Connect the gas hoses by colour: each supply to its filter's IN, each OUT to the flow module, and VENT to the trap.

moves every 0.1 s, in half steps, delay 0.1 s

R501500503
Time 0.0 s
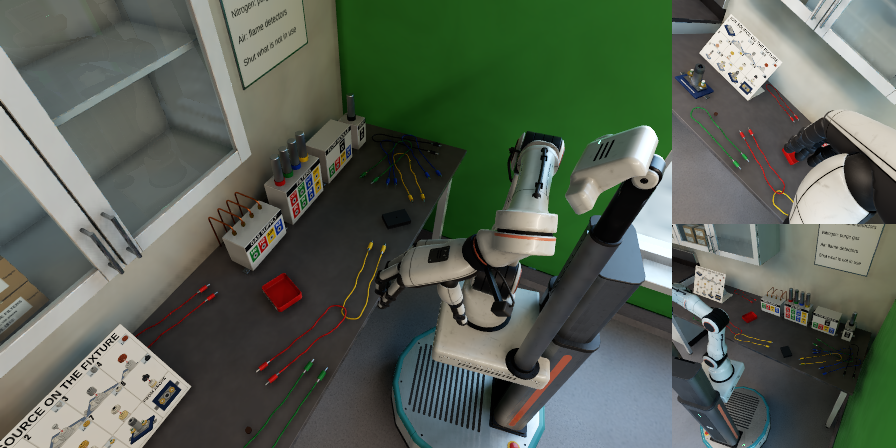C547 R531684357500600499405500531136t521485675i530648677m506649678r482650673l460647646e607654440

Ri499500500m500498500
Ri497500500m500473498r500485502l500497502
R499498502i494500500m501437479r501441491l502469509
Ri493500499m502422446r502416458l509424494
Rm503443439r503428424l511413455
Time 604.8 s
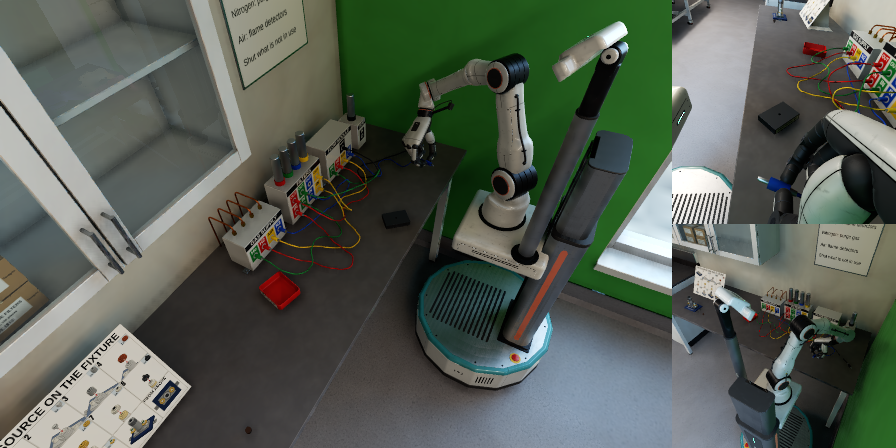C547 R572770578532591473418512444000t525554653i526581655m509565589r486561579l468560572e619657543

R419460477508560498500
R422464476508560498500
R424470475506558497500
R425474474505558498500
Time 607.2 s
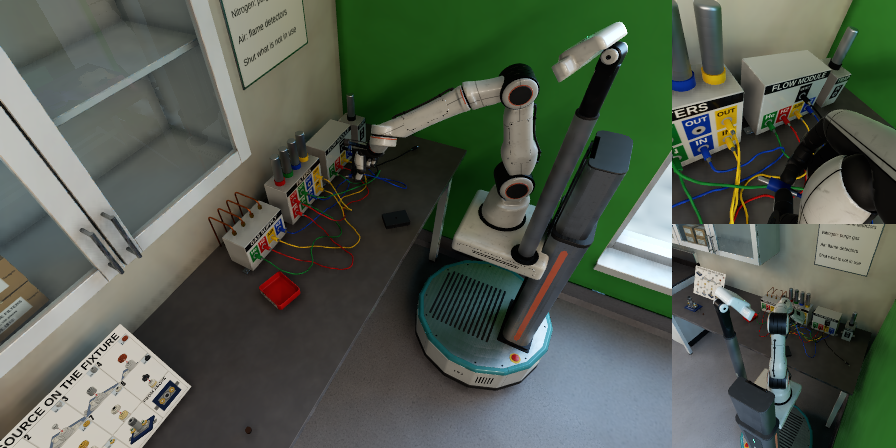C547 R496758546469594486496513599000t525554653i526581655m509565589r486561579l468560572e618652515

R445524476505560503500
R441528483505558503500
R434538504503548502500
R425550522502536501500t507531481l501499501
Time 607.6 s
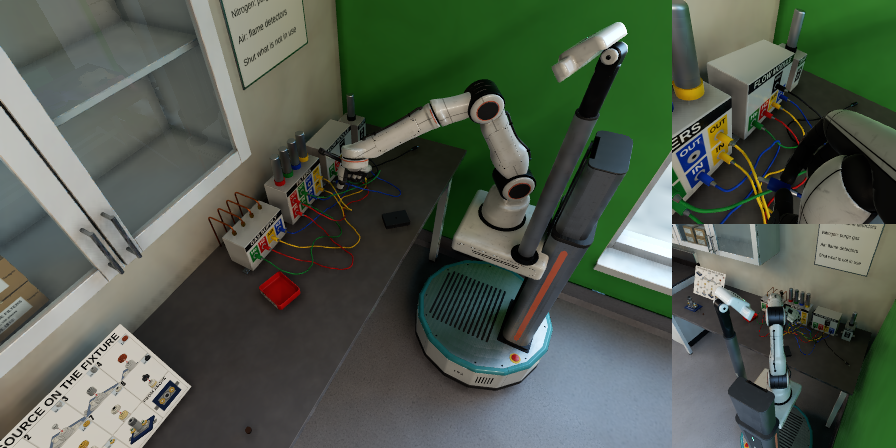C547 R482763542465594505539510592000t524554653i526581655m509565589r486561579l468560572e595660511

R424552537500520500500
R424546544499506502500
R437532542
R452518535
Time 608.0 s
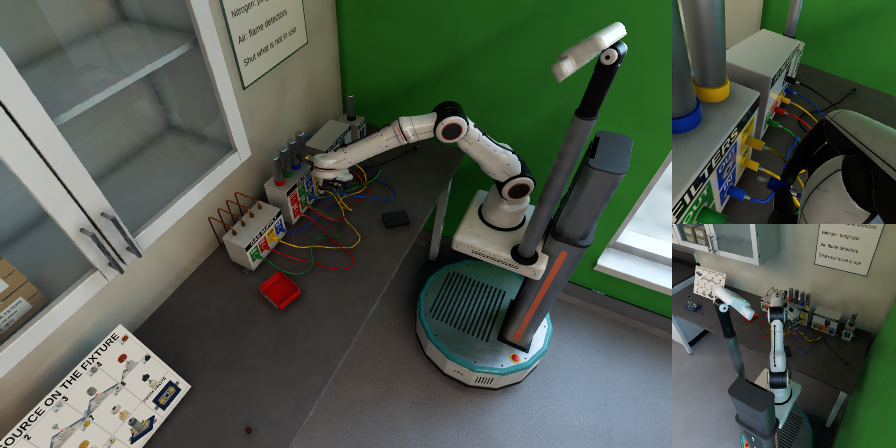C547 R464775551467594510551509586000t525554653i526581655m509565589r486561579l469559572e570679513

R472506521
hold
Rt506530481i506472481
Rt505526485i505475485m500500498r500501499l500501499
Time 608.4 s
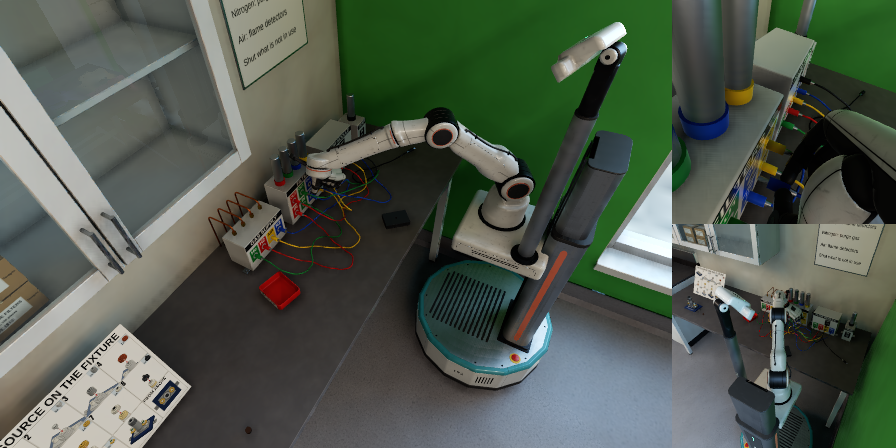C547 R460776553466594510550509586000t525554653i526581655m509565589r486561579l469559572e568682514

Rt505522488i505479488m500501496r500501497l500501498
R502498501t504518490i503482490l500501497
R500498500t504514493i503486493r499501498l500501499
R497498501t503514493i502487493m500499501r499500500l501500501
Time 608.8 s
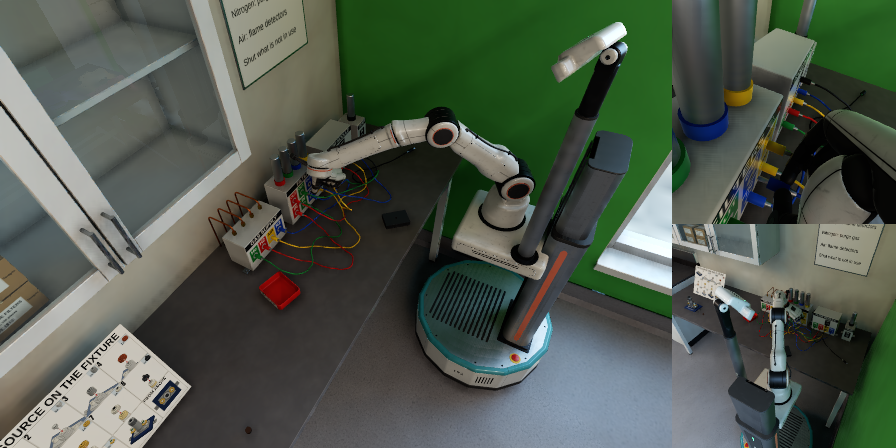C547 R460776554466594510550509586000t526553653i527581656m509566585r486562577l468561570e568682514

R495498502
R494498503i502487493m500499503r500500502l501499502
R493498505
R492496507
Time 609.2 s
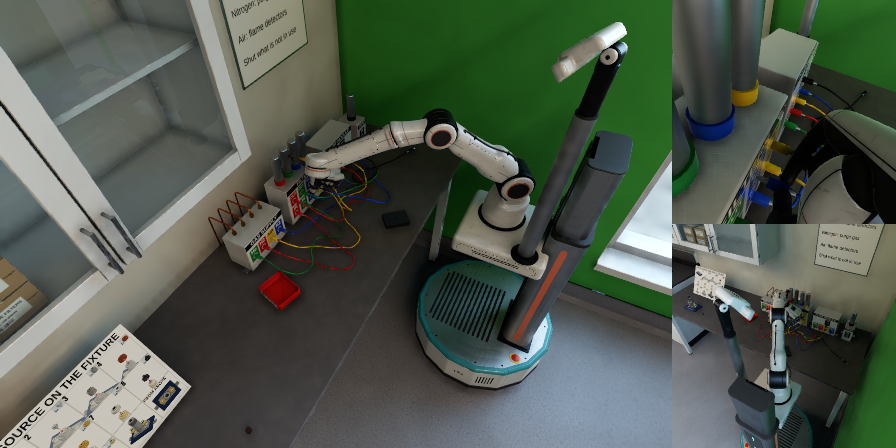C547 R458776554466594510550509586000t526553653i526581656m509564587r485562578l468560571e566684514

R493498508
R491498508t504517491i503483491r500499500
R488498509t505520489i504480488m500500501
R503498499500500500500t506525486i505476485
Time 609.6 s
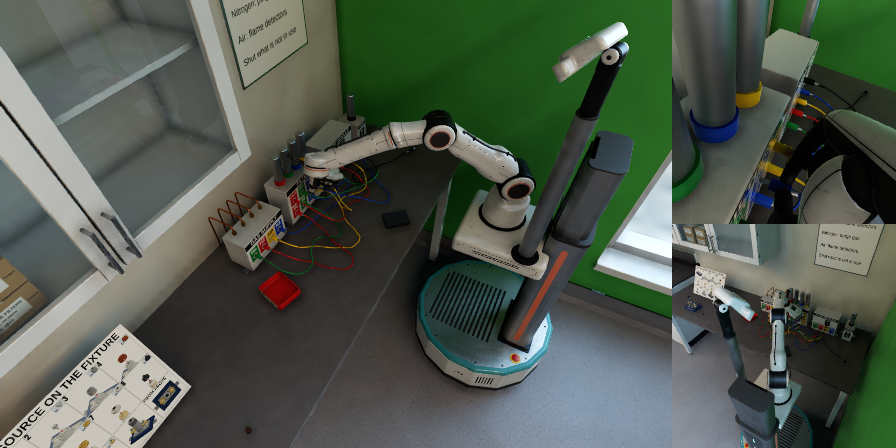C547 R457776555466594510550509586000t525553653i526581656m509564588r486561579l468560572e565685515

Rt505527484i506475484
hold
hold
hold
hold
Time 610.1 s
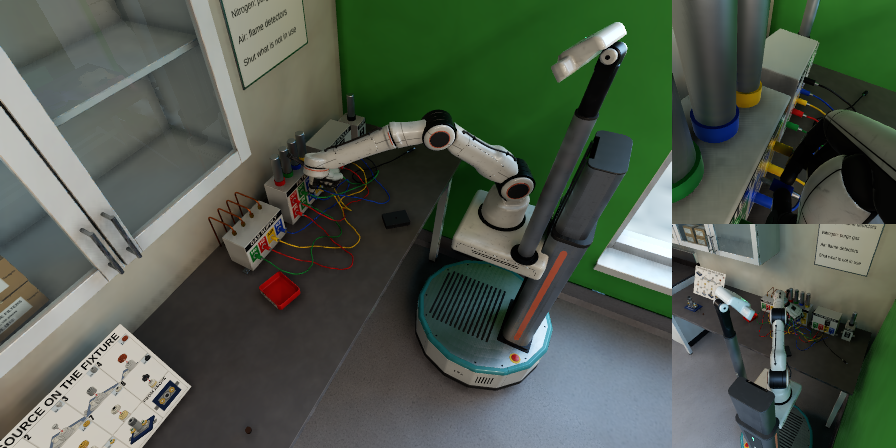C547 R457776554466594510551509586000t526553654i526581656m509564589r486561579l468560572e566685515

R504494500500496500500t504525485i505477485m500500499r500501499
R504494500500492500500t503521488i504480488m500501497r500502497l500501498
Rt502517491i503484491
Rt502514493i502487493r499501499
Rm500499501r499500501l501499501
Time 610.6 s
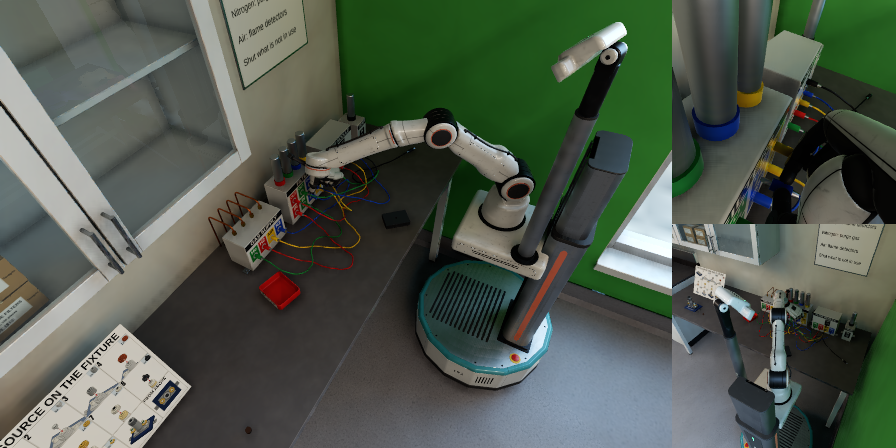C547 R458776554466594509548509588000t526553654i526581656m509565586r486562577l468561570e567683515

R503496499
hold
hold
R503496502m500500501r500499501l501499501
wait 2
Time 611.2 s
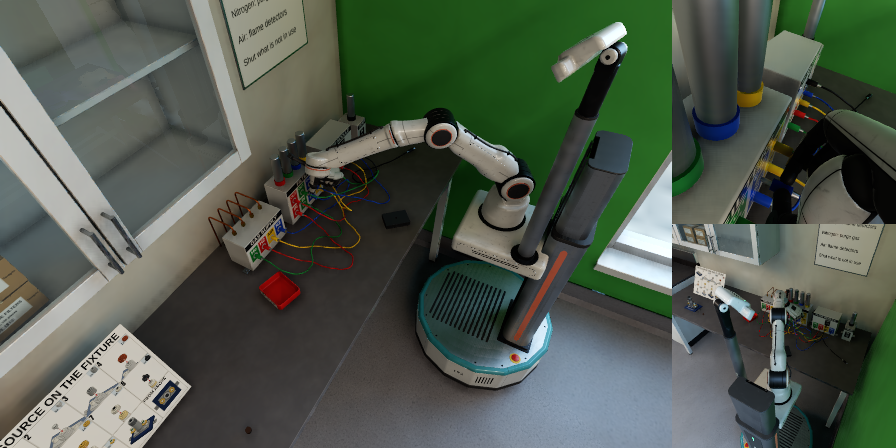C547 R458775554466594509548509588000t526553654i526581656m509564588r485561579l468560572e567683515

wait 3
R501498503
R497498505
R494498506
R494498506
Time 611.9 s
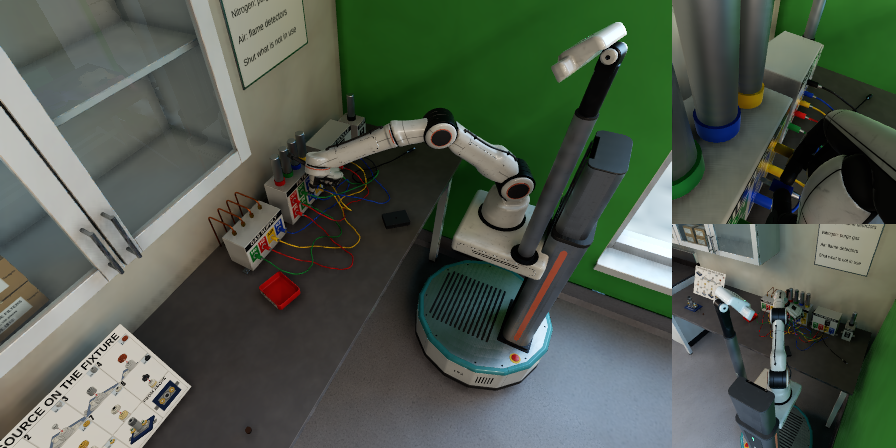C547 R457775555466594509548509588000t526553654i526581656m509564588r485561579l468559572e566684515

R494498506
R494496506t502516492i503485492
R492496507501498503500t503519490i504482490
R491496508t504522487i505479487
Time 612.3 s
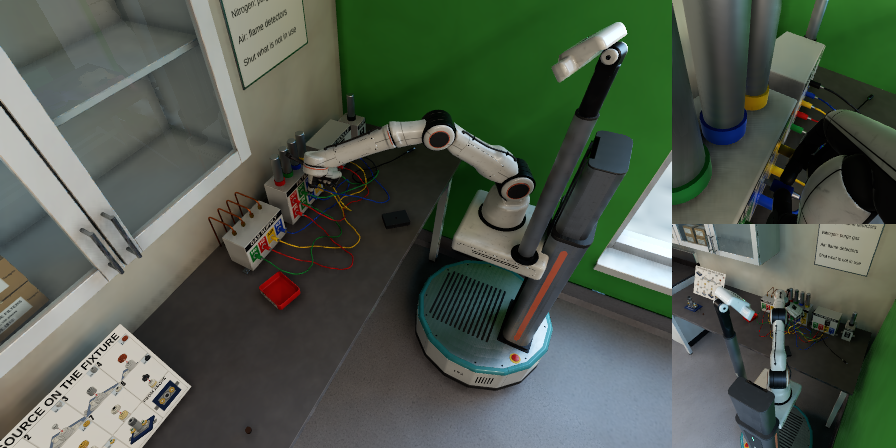C547 R456775555466594509548509587000t525553654i526581656m509564588r485561579l468559572e565685515

Rt504525485i504475484
Rt505528482i502471479
Rt507531480i507470478
hold
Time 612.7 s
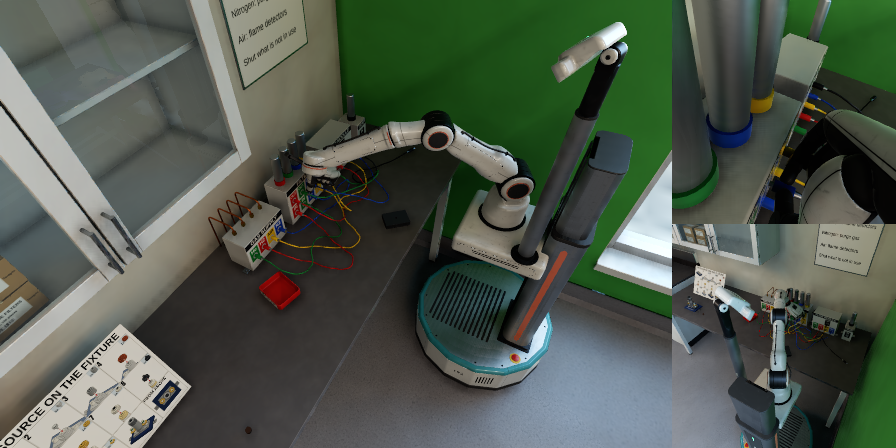C547 R455775556465593509547509588000t524554654i526582656m509564588r485561579l468559572e565686515

R502498501500502500500t505523487i505478486
R504498500500504500500t501507497i501493497
R505500498500506500500t500499500i500501500
R507500499t500498500
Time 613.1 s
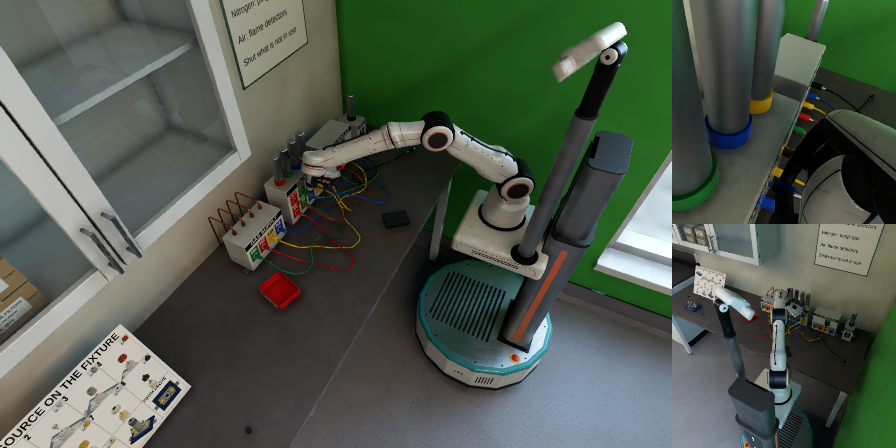C547 R455775556466593510549509586000t523553654i526582657m509564588r485561579l468559572e564686515

R508500498t500498500i500502500
R516498495t500497500i499503500
R524498491t500496500i499505500
R528496488i499506500
